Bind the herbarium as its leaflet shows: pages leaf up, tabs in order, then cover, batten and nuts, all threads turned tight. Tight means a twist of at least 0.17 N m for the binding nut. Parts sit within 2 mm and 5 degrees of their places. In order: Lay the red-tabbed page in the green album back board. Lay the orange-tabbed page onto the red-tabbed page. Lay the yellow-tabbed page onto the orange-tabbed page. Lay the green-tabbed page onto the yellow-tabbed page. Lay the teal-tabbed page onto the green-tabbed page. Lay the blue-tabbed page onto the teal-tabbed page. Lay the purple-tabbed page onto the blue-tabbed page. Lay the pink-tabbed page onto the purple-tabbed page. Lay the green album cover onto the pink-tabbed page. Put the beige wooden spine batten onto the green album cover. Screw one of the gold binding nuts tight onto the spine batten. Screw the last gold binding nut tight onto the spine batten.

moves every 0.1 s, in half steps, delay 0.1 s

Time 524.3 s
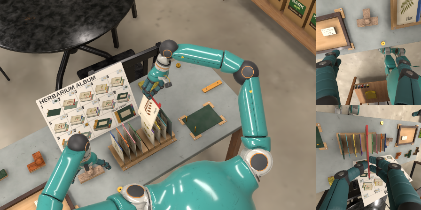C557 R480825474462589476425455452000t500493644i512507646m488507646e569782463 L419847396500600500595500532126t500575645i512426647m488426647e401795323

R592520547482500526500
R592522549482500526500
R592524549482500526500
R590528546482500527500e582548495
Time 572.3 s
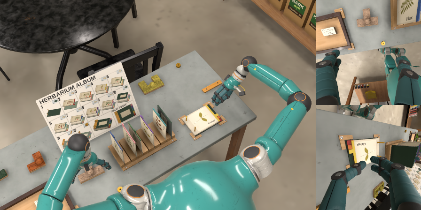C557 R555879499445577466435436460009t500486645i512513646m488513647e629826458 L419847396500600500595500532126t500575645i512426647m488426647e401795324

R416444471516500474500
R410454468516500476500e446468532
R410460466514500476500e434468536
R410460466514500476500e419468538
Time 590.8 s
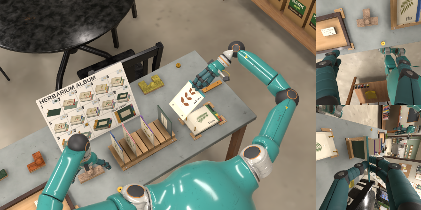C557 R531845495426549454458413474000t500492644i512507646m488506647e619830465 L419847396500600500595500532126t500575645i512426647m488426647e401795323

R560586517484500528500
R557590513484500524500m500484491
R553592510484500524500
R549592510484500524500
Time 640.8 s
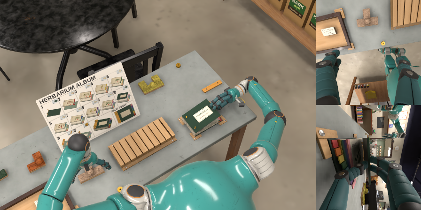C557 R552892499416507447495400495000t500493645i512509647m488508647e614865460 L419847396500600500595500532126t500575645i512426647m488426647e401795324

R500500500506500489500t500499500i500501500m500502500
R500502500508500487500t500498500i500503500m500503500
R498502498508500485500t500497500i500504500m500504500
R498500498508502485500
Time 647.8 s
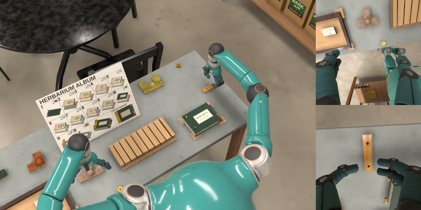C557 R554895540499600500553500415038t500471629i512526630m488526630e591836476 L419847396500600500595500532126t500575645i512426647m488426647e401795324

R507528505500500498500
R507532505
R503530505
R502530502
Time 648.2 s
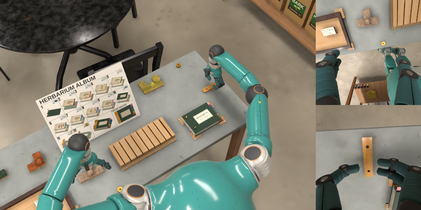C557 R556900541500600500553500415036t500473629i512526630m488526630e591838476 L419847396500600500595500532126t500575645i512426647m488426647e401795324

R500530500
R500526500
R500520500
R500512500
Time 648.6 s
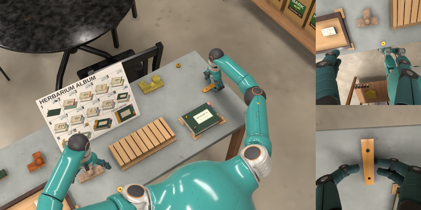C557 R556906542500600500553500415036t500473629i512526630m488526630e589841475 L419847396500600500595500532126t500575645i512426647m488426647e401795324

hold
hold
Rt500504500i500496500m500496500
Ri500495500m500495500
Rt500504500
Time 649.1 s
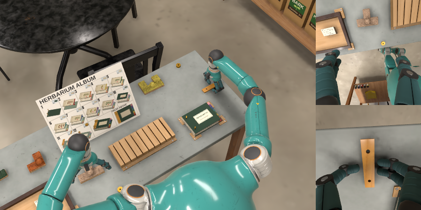C557 R556908542500600500553500415034t500474629i512526630m488525630e589842475 L419847396500600500595500532126t500575645i512426647m488426647e401795324

Rt500503500i500495500m500495500
Ri500495500m500495500
Rt500503500i500495500m500495500
Rt500503500i500495500m500495500
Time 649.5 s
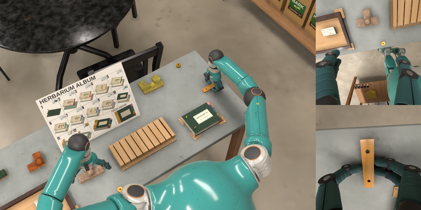C557 R556908542500600500553500415024t500478629i512519630m488519630e589842475 L419847396500600500595500532126t500575645i512426647m488426647e401795324

Rt500499500i500495500m500500501
Rt500503498i500497499m500497499
Rt500509495i500494496m500494496
Rt500513493i500492495m500490494
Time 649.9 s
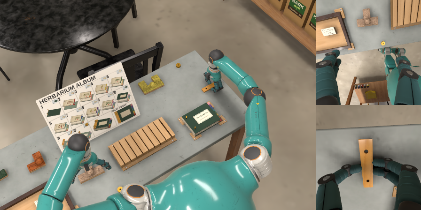C557 R556908541500600500553500415021t500478630i512516631m488517631e589842475 L419847396500600500595500532126t500575645i512426647m488426647e401795324

Rm500491495
Rt500513495i500490496m500490496
hold
Rt500512494
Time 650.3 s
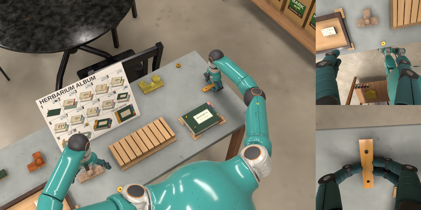C557 R556908542500600500553500415018t500480629i512516630m488516630e589842475 L419847396500600500595500532126t500575645i512426647m488426647e401795324

R500498500i500490495m500489495
R500488500
R500474500
R500462500
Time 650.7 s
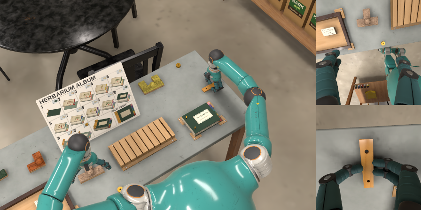C557 R556907542500600500553500415018t500480629i512516630m488516630e590841475 L419847396500600500595500532126t500575645i512426647m488426647e401795324

R500450500
R500430498500498500500
R497418491500494500500
R485426469500478500500
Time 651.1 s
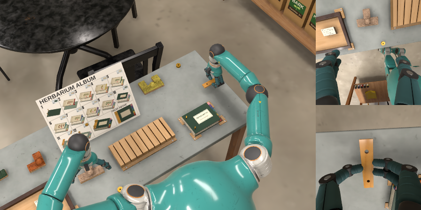C557 R556896541500600500553500415018t500480629i512516630m488516630e591836476 L419847396500600500595500532126t500575645i512426647m488426647e401795324

R470446445498458500500
R461472425498444500500
R456492416498438502500
R455502412498436502500
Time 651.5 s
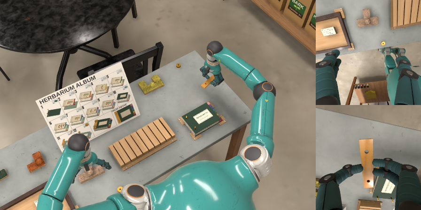C557 R550883530500600501575500434018t500480629i512516630m488516630e599830474 L419847396500600500595500532126t500575645i512426647m488426647e401795324

R453502412498434502500
R453500410498434500500
R453500412498434500500e502496498
R453500412498434502500
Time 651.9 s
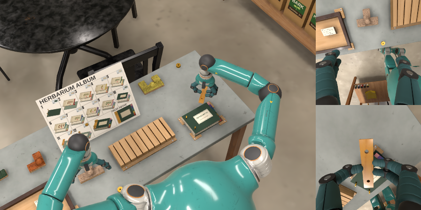C557 R540883510500600500598500478018t500480629i512516630m488516630e603831473 L419847396500600500595500532126t500575645i512426647m488426647e401795324

R453500414498434502500
R453502412498434500500
R454504416498438500500
R465522436498454500500
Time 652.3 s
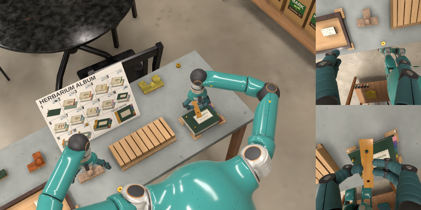C557 R529884491500600500596500529018t500480629i512516630m488516630e601831473 L419847396500600500595500532126t500575645i512426647m488426647e401795324

R478540458498470502500
R489540480500484502500
R497528495
R500514500
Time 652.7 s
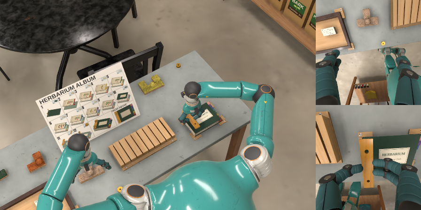C557 R523890480500600500585500553018t500480629i512516630m488516630e597835474 L419847396500600500595500532126t500575645i512426647m488426647e401795324

hold
R500500500
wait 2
R500502502
R502506502
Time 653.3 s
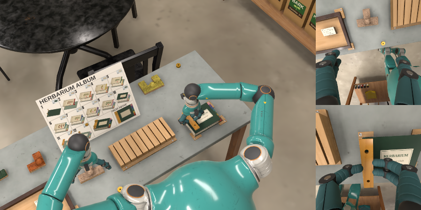C557 R523892480500600500585500553018t500480629i512516630m488516630e597836474 L419847396500600500595500532126t500575645i512426647m488426647e401795324

R502510502
R502510502
R502510502
R502510502
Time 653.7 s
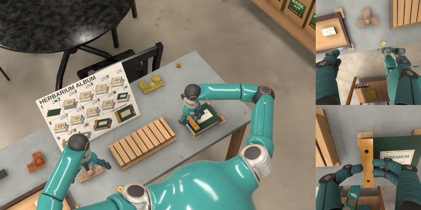C557 R524894481500600500585500553018t500480629i512516630m488516630e598837474 L419847396500600500595500532126t500575645i512426647m488426647e401795324

R500510500
R500510500
R500510500
R500510500
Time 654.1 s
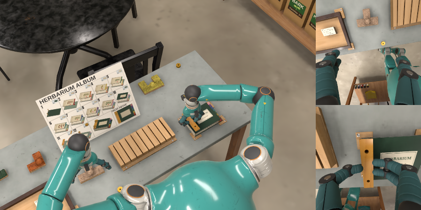C557 R524896481500600500585500553018t500480629i512516630m488516630e598838474 L419847396500600500595500532126t500575645i512426647m488426647e401795324

R500510500
R500510500
R500512500
R500512500
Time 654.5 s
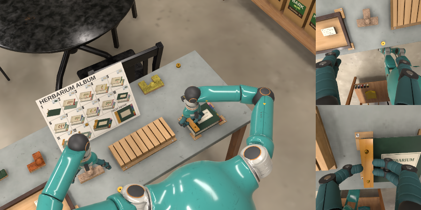C557 R524899481500600500585500553018t500480629i512516630m488516630e598839474 L419847396500600500595500532126t500575645i512426647m488426647e401795324

R500508500
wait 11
Rt500506498i500494498m500494498
Rt500500499i500499500m500499500
Rt500498500i500501500m500501500
Rt500498500i500503500m500503500
Rt500498500i500503500m500503500
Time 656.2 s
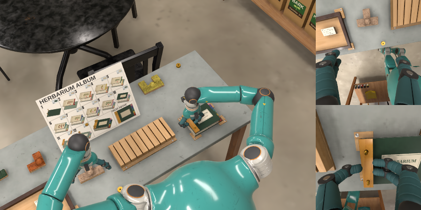C557 R524900481500600500585500553021t500478629i512517631m488516631e598840474 L419847396500600500595500532126t500575645i512426647m488426647e401795324

hold
Ri500502500m500502500
Rt500501500
R500496500t500500499i500502500m500502500
R500488500t500500499i500502500m500502500
R500476500t500498500i500503500m500503500
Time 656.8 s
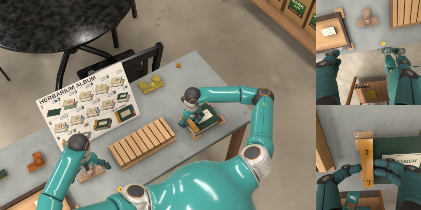C557 R524900481500600500585500553025t500477629i512520630m488520630e598840474 L419847396500600500595500532126t500575645i512426647m488426647e401795324

R500468500
R506454503t500499501
R517436505
R539434510
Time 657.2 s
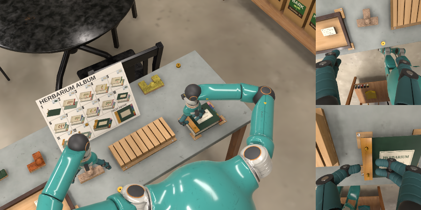C557 R524892481500600500585500553029t500476629i512522630m488522630e598837474 L419847396500600500595500532126t500575645i512426647m488426647e401795324

R564444518
R583456523498500500500e571460473
R591464526
R593468527
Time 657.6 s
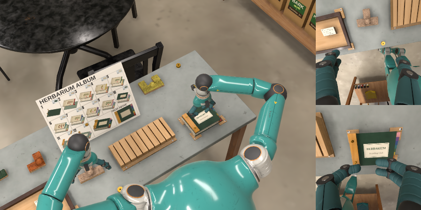C557 R537880485500600500585500553030t500476629i512523630m488523630e610828470 L419847396500600500595500532126t500575645i512426647m488426647e401795324

R593470525
R585472523
R574474520
R556482515
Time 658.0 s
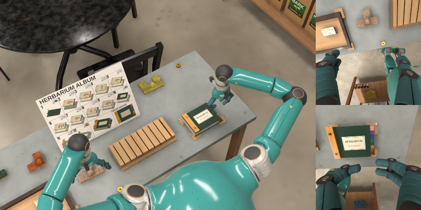C557 R557873490500600500585500553030t500476629i512523630m488523630e625822461 L419847396500600500595500532126t500575645i512426647m488426647e401795323

R537488512
R521494507
hold
hold
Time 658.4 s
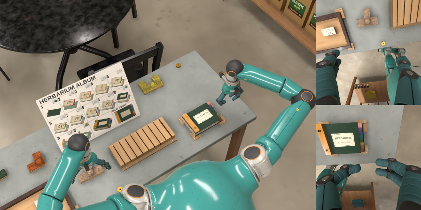C557 R567870493500600500585500553030t500476629i512523630m488523630e631819456 L419847396500600500595500532126t500575645i512426647m488426647e401795324

R500500500
hold
B500498502
B502494510
B504488520
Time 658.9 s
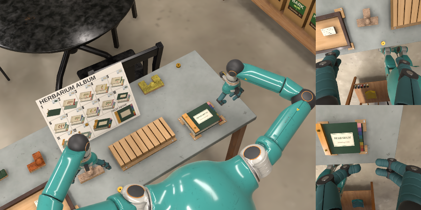C557 R567870493500600500584500554030t500476629i512523630m488523630e631819456 L419847396500600500595500532126t500575645i512426647m488426647e401795323

B507482530
B509476539
B511472546
B512469551
